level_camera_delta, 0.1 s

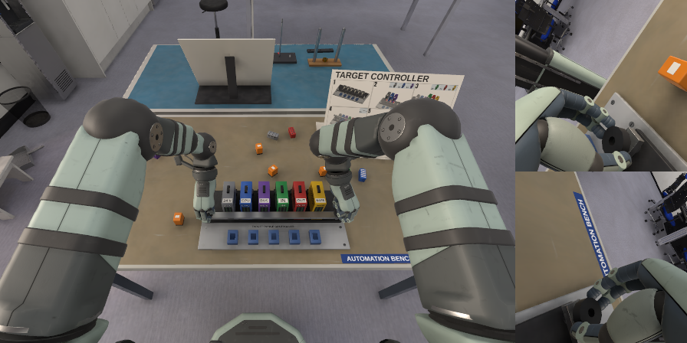R 242 613 316, -6 100 0, 47 3 -88, 26, tips 15 18 105, 21 56 105, 5 56 107, -8 36 47. L -148 612 315, 7 100 -1, 6 0 100, 26, tips 14 -18 105, 21 -56 105, 5 -56 105, -8 -36 47. Base. Head 0 53. Camera 1492, 0 80 60, 100 0 0

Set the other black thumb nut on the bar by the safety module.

R503488501502473500501t499499500i500500499m500499499r500500500 L496489500499472500501t500501500i499500500m500499500r500500500 B500500500
